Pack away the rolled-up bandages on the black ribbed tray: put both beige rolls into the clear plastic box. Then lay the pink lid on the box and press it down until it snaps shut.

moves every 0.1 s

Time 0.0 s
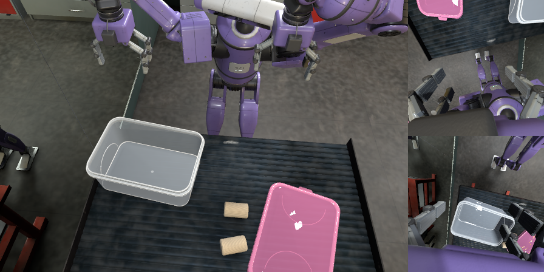C554 R440650425500600500600500491128e426617503 L555642410500600500400500508128e628614434

hold
hold
R498500500
R495500501499499500500
R492500501498498501500e497503505
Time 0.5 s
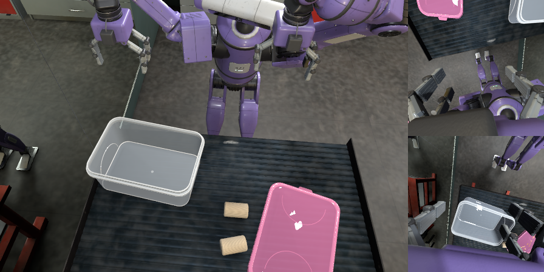C554 R438650425500600499600500492128e426618503 L555642410500600500400500508128e628614434

R489500502497497501500e497503507
R487500502497496501500e496505508
R484501502497496502500e494508508
R481502502496495503500e493509509
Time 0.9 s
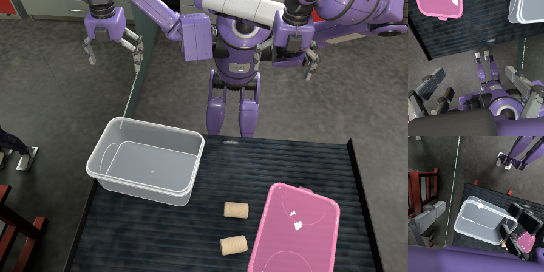C554 R433650426498600495600501497128e424620506 L555642410500600500400500509128e628615434

R479503503496494503500e491511510
R478503503496493503500e491512510
R477504502496492503500
R476505501495492504500
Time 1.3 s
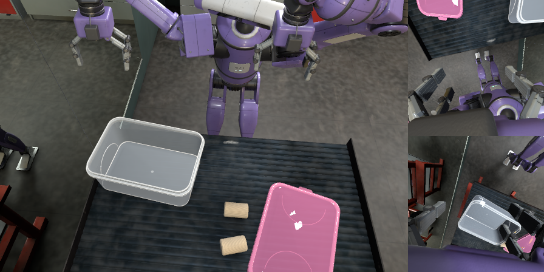C554 R422652427495599486599506509128e419626510 L555642410500600500400500509128e628615434

R476507500495491504500
R476508499496490505500e488517505
R476508498497489506500e487520502
R477509495497488506500e488520501
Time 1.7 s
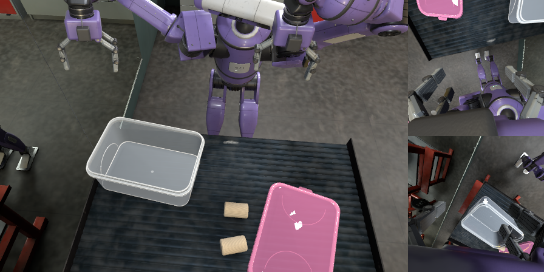C554 R411655426491597479596515525128e414634514 L555642410500600500400500509128e628614434

R479510493497487506500e488520500
R482510492497487507500e489519499
R484510490497486508500e489519497
R485509488497485509500e490518495
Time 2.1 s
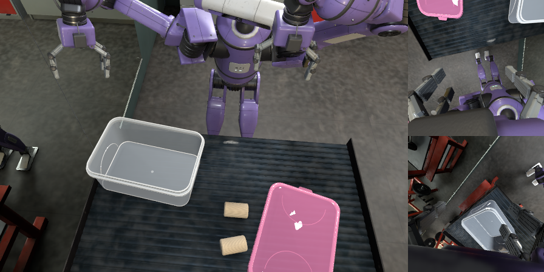C554 R403660422486595471586526544128e409642513 L555642410500600500400500509128e628615434

R487508486498485509500e491517493
R489507485498486509500e492515490
R492504483498486510500e492514489
R494502483499485510500e493512489
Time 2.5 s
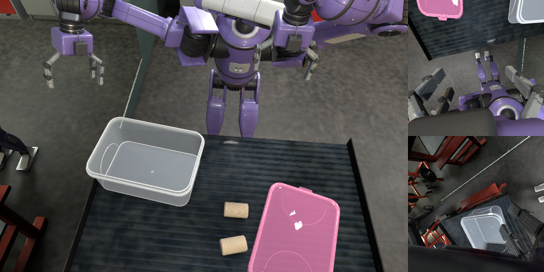C554 R399662415480591465569539561128e406649509 L555642410500600500400500509128e628614434

R496501483499485511500e495510488
R497500483499487511500e496509489
R498498483499487511500e496507488
R499496484499488511500e497505489
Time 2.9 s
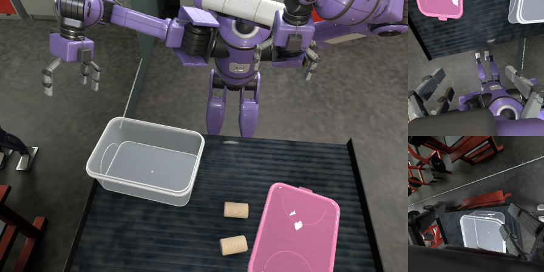C554 R398662408473587459548549573128e404653504 L555642410500600500400500509128e628614434

R500495485499489510500e498504490
R501495486499490510500e498504490
R501493487499491509500e499501491
R502493489500492508500e499501492
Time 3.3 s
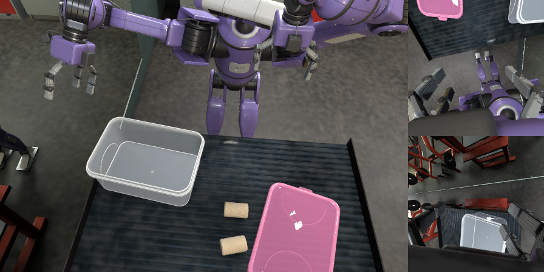C554 R398659402467583454529555579128e403654500 L555642410500600500400500509128e628614434

R501495491500493508500
R502494492499494507500
R501496494500495505500
R501496496500497504500
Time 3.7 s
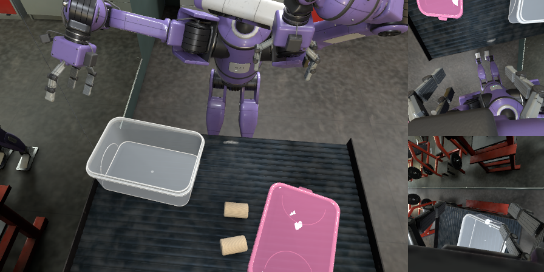C554 R398657399464579451516557580128e403654497 L555642410500600500400500509128e628614434

R501497497500498502500
R501499498500499501500
hold
hold
hold
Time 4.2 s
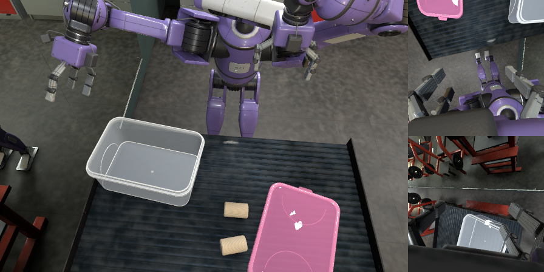C554 R399656398463579451515557581128e403654497 L555642410500600500400500509128e628614434

L497507490499494501460
L493515478498488501460
L490523467498483502460
L487527460497479502500e492505489
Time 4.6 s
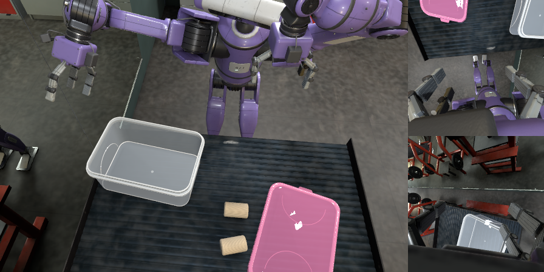C554 R399656398463579451515557581128e403654497 L552648402498600498400498492128e627616431

L487529457496477503500e490504489
L487528457496476503460e489505488
R500499501 L487528457496476503460e488506486
L487529457496476503500e487506486
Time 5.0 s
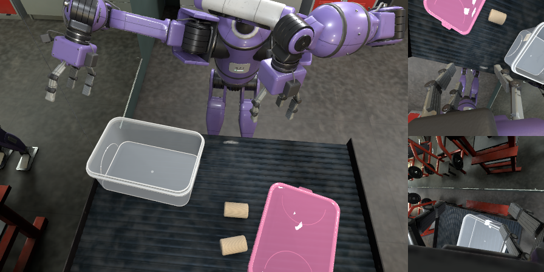C554 R399656398463579451515557581128e403654497 L547659385497600494408495462088e621618425

L487529457496477504500e486507486
L487529457496477505500e486509485
L487529457496477505500e484510484
R500500500 L487529457496476505500e482510484
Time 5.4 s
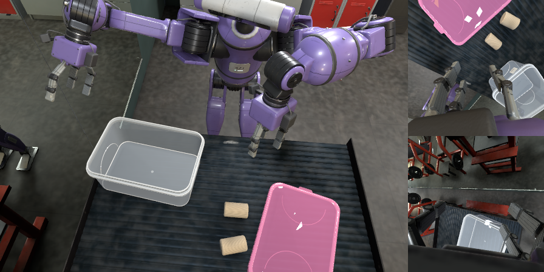C554 R399656398463579451515557581128e403654497 L541672366495599488427488433066e614622418

L486529457496476505500e480511484
L486528456496477506500e480512484
L486529457497477506500e479514484
L487529457497477507500e477516483
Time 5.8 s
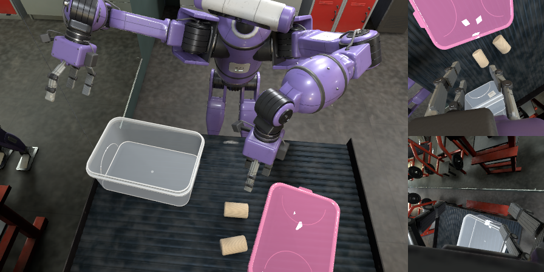C554 R399656398463579451515557581128e403654497 L535686345493598481461480410066e604627411

L487529457497477507500
L487529457497477507500
L486528457497478507500
L487527459497479507500
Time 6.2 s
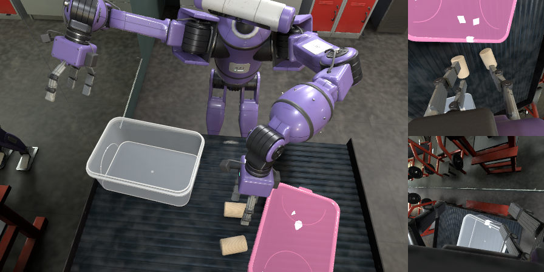C554 R399656398463579451515557581128e403654497 L529699327491597476495475403066e592637403

L490522466497482506500
L493515476497487504500
L496507487498493502500
hold
